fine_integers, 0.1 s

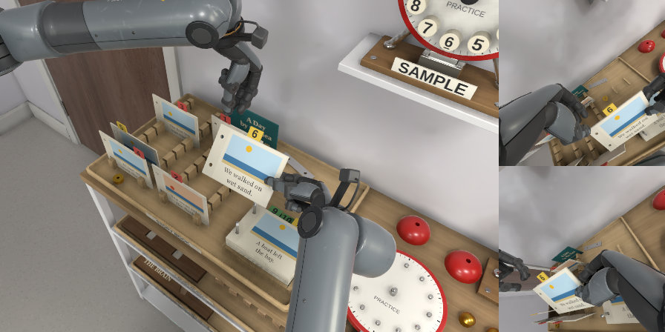R 613 -89 187, -17 97 -18, 81 4 -58, 0, tips 16 41 123, 24 55 124, 6 54 124, -13 42 57. L 646 43 267, -40 -4 -92, -91 -10 40, 12, tips 16 -33 124, 25 -62 125, 6 -61 125, -13 -40 63. Base. Camera 252 -339 727, 50 43 -75, 67 -74 2
61295,-8882,18732,-15116,-9443,-5541,0,1635,4123,12288,2421,5497,12438,560,5382,12389,-1343,4169,5735,64578,4317,26652,20973,-18712,-3932,1219,1622,-3285,12358,2484,-6180,12464,560,-6129,12453,-1317,-4007,6312,0,0,0

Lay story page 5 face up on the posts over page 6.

60925,-10235,18291,-15678,-8544,-4419,0,2158,7133,10713,2322,3817,11653,560,4009,11655,-1343,4269,5635,62638,9144,25181,21577,-19254,-3078,1236,1634,-3277,12360,2454,-6155,12462,560,-6110,12450,-1344,-3998,6529,-2,1,5
